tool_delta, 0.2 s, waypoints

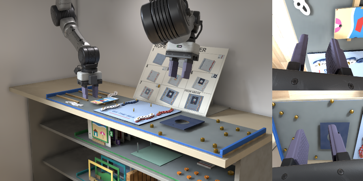R 139 198 1091, -16 97 -21, -80 0 60, 36. L -200 352 1438, 0 100 0, 87 0 49, 33. Base. Camera 415, 0 22 97, 100 0 0

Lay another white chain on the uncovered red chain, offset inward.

R500500500500500500500 L591446497500500457500 B500500500
